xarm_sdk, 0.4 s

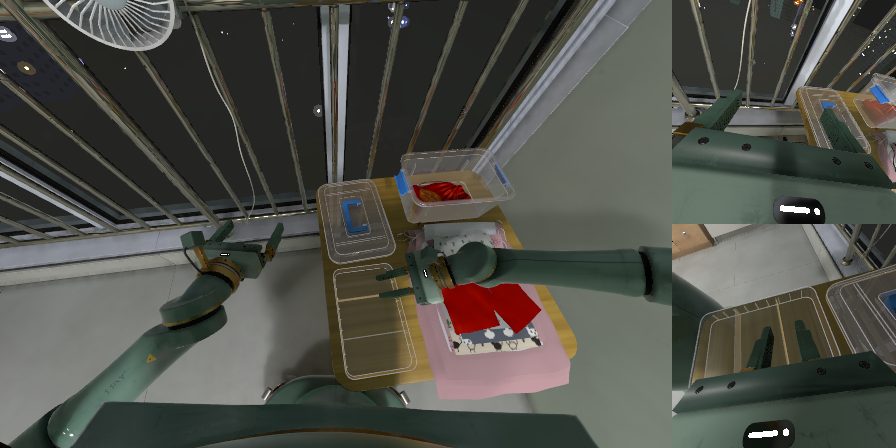R 408 -109 548, -9 83 -55, 99 11 1, 31. L 505 191 652, 92 -12 -36, -9 -99 9, 110. Base. Camera 267 2 1090, 50 1 -87, 2 -100 0
right.set_servo_cartesian([408.0, -109.3, 547.9, 179.4, -56.8, 96.8])
right.set_gripper_position(240)
left.set_servo_cartesian([504.8, 190.6, 651.8, 166.5, -68.0, 7.2])
left.set_gripper_position(850)
base.move(0.0, 0.0, 0.0)

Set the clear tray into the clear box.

right.set_servo_cartesian([403.7, -107.9, 543.3, 179.7, -56.8, 98.8])
left.set_servo_cartesian([504.7, 190.5, 651.9, 166.5, -68.0, 7.2])
base.move(0.0, -0.1, 0.0)
